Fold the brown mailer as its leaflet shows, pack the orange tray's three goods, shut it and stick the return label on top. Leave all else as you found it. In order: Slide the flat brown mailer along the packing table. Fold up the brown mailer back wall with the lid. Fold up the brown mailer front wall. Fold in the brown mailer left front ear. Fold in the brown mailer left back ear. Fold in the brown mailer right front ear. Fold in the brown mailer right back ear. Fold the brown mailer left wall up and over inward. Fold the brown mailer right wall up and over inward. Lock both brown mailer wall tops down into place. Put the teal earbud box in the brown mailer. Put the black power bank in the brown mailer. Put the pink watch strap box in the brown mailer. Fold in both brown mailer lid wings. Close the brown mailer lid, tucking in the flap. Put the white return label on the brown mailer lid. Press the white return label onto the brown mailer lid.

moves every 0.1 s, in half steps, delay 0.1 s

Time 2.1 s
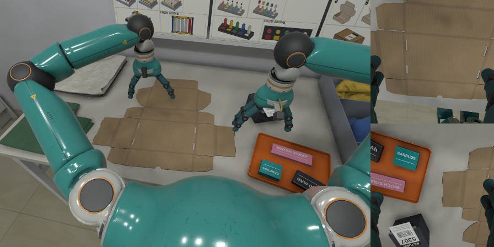C549 R552615349500600500400500509127t500425646i512574647m488574647e624571332 L469626395500600500600500491126t500575645i512426647m488426647e407579354

hold
B499501500
B497505499
B494509497
B490514496
B487519495
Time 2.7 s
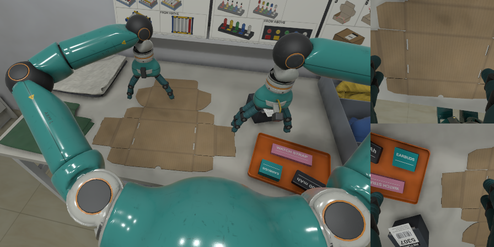C549 R551615347500600500400500510127t500425646i512574647m488574647e623571331 L467626394500600500600500491126t500575645i512426647m488426647e405579353

B485523494
B483526493
B480529492
B478531492
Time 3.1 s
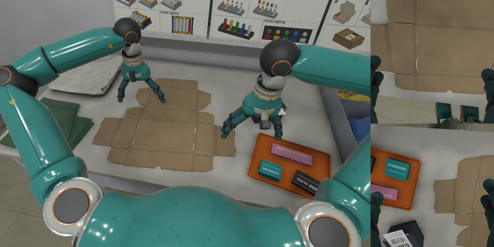C549 R542615341500600500401500511127t500425646i512574647m488574647e613571323 L459626389500600500599500489126t500575645i512426647m488426647e396579349

B477533491
B476535490
B476537490
B475537490
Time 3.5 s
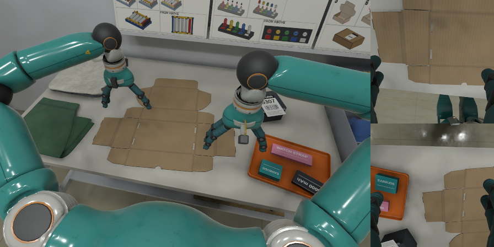C549 R528615331500600500401500514127t500425646i512574647m488574647e599571311 L447626381500600500599500486126t500575645i512426647m488426647e383579344

B475537490
B476536490
B477534491
B478532492
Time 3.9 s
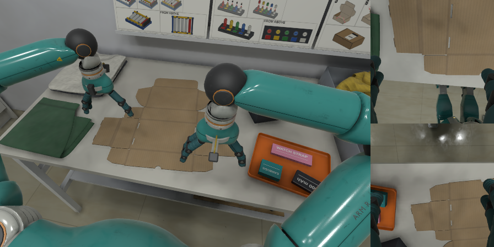C549 R513615321500600500401500517127t500425646i512574647m488574647e583571299 L433625374500600500599500483126t500575645i512426647m488426647e368579338

B479531492
B481528492
B483524493
B486520495
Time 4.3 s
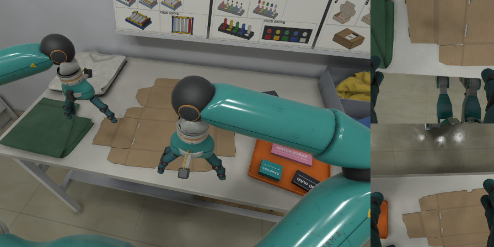C549 R499615313500600500402500520127t500425646i512574647m488574647e570571289 L421626368500600500598500481126t500575645i512426647m488426647e356579334

B489516496
B492512497
B495507498
hold
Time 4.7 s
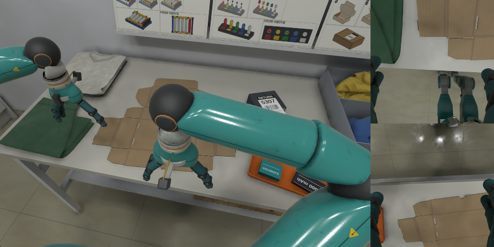C549 R492615309500600500402500521127t500425646i512574647m488574647e562571284 L415626364500600500598500480126t500575645i512426647m488426647e349579331

hold
hold
hold
hold
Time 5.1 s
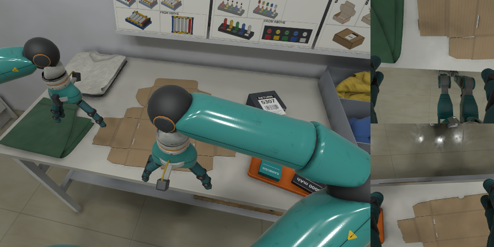C549 R492615308500600500402500521127t500425646i512574647m488574647e562571284 L415626364500600500598500479126t500575645i512426647m488426647e348579331

hold
hold
R500498500 L500498500
R500488500e501512516 L500488500e500510507
R498472499e499516529 L498470499e501514513
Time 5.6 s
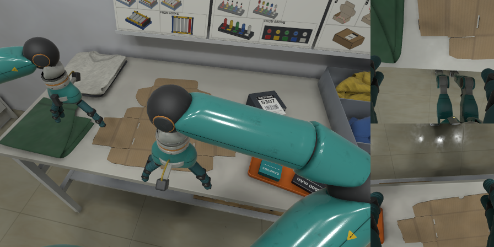C549 R492614308500600500402500521127t500425646i512574647m488574647e562571283 L414625364500600500598500479126t500575645i512426647m488426647e348579331

R500458500501500498500e495508531 L500456500502500501500e503508512
R500452500503500500500e491500526 L500450500e508500513
R501456498e494492518 L500454497500500500500e507490508
R501458498e493484512 L500458500e505482504
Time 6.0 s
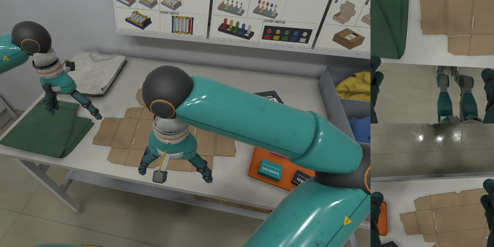C549 R492605308500600501402499521127t500425646i512574647m488574647e561573289 L414615364500600501598501479126t500575645i512426647m488426647e349580334

R500460500e492482511 L499462502e506482502
R499472502e494486508 L500476500e507486500
R500492503497502500500e495504511 L502496501497500500500e505506504
R500504503e496512512 L500506503e504516505
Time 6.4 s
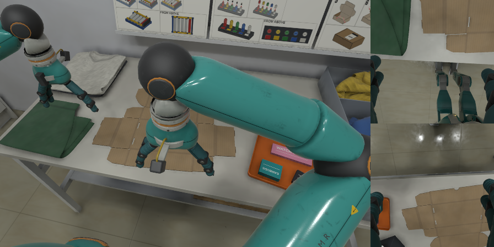C549 R492597308500600501402499521127t500425646i512574647m488574647e559569292 L414607364500600501598500479126t500575645i512426647m488426647e350576334

Re497512508
L500494500
hold
hold
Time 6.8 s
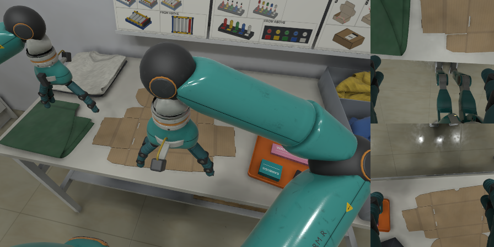C549 R492598308499600500402499521127t500425646i512574647m488574647e559572293 L415609364500600500598500479126t500575645i512426647m488426647e351578335

R499500502
R495502506502498501500
R492502514504498505500
R488504523506500509500e502500497
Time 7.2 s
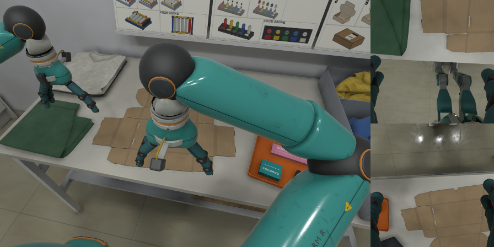C549 R491598309498600501402498521127t500425646i512574647m488574647e559572293 L414609364500600500598500479126t500575645i512426647m488426647e351578335

R485506531509498511500e504500495
R480508540513496512500e505504496
R479508552515498513500e503508500
R478506561518496516500e504506498
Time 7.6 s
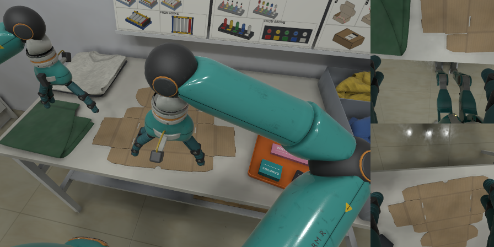C549 R487600317490599508402488519127t500425646i512574647m488574647e559573293 L415609364500600500598500479126t500575645i512426647m488426647e351578335

R478508571524494518500e505510496
R481506580528494516500e507514498
R485502591534492515500e508514496
R487502599539490514500e509512494
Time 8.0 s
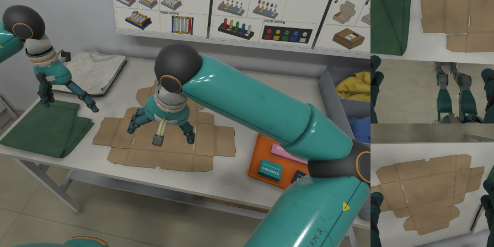C549 R482601334477594525404474511127t500425646i512574647m488574647e560575293 L414608364500600500598500479126t500575645i512426647m488426647e351578335

R494500607542488511500e507516498
R502492613548486505500e508516496
R511488614554486500500e511514491
R519486613558484495500e511516491
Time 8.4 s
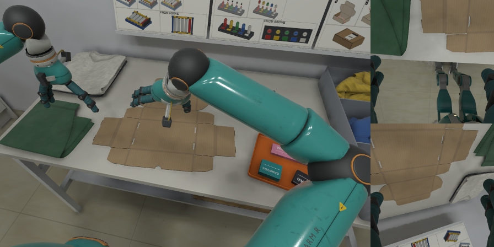C549 R481600359468579552406467491127t500425646i512574647m488574647e561578293 L414608364500600500598500479126t500575645i512426647m488426647e351578335

R524484609561482488500e510520493
R528480604564480480500e510520493
R532478595567476472500e513520489
R533480584569474464500e511522491
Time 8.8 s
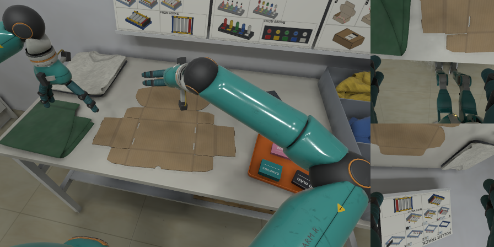C549 R487595384466553578406488467127t500425646i512574647m488574647e563581291 L414609364500600500598500479126t500575645i512426647m488426647e351578335

R531480570570474455500e513522489
R526484556569472449500e508518493
R518488540567470445500e508520493
R505490524565470446500e506520495
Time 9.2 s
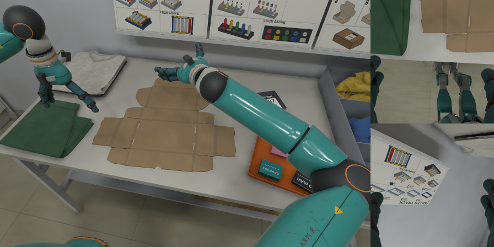C549 R493590399461521589421541455127t500425646i512574647m488574647e565585290 L414608364500600500598500479126t500575645i512426647m488426647e351578335

R495500511559470447500e504520498
R486502499555468446500e500516500
R479510492549468447500
R474516488542468449500
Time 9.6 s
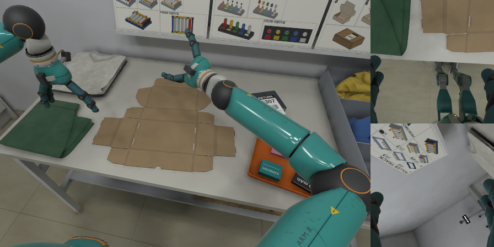C549 R491589400445503583458585469127t500425646i512574647m488574647e566588289 L414608364500600500598500479126t500575645i512426647m488426647e351578335

R473524486535470452500e495508506
R475524484531470454500e494504508
R479534485524472453500e492502511
R484538488519474454500e492502511
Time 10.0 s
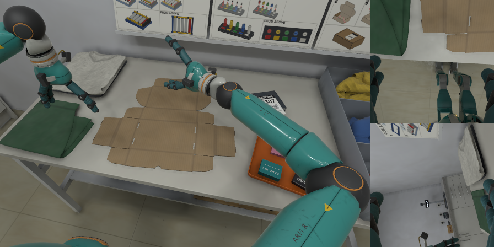C549 R485595397428506569498599489127t500425646i512574647m488574647e564590290 L415609364500600500598500479126t500575645i512426647m488426647e351578335

R491544491514476453500e489500515
R500552493513478452500e490498510
R510556497510482453500e490498510
R518562499505486452500e490500510
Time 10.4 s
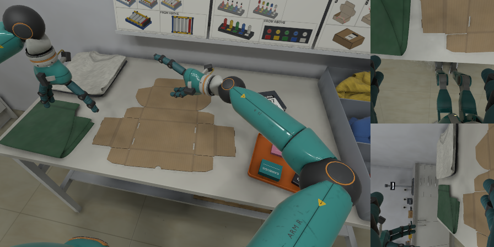C549 R483606394423526558534594503127t500425646i512574647m488574647e562590293 L414608364500600500598500479126t500575645i512426647m488426647e351578335

R528564503503488452500e490500510
R537554507503492452500e490496510
R542556506500494453500e491498509
R547550507499496457500e492496507
